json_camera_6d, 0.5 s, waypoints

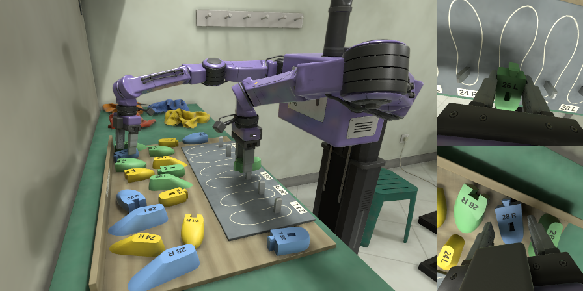R -330 10 946, -12 96 26, -79 -25 57, 61. L 75 56 795, -1 92 38, -32 -36 87, 44. Base. Camera 1249, 1 -92 -38
{"right": {"position": [-0.330, 0.010, 0.946], "rotation": [-0.609, 0.137, -0.781, -0.785, -0.247, 0.568], "gripper": 0.061}, "left": {"position": [0.075, 0.056, 0.795], "rotation": [-0.947, 0.114, -0.299, -0.320, -0.364, 0.875], "gripper": 0.044}, "base": [0.000, 0.000, 0.000]}

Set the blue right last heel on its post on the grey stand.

{"right": {"position": [-0.329, 0.031, 0.955], "rotation": [-0.608, 0.138, -0.782, -0.785, -0.249, 0.567], "gripper": 0.061}, "left": {"position": [0.075, 0.090, 0.809], "rotation": [-0.947, 0.114, -0.299, -0.320, -0.365, 0.875], "gripper": 0.034}, "base": [0.000, 0.000, 0.000]}
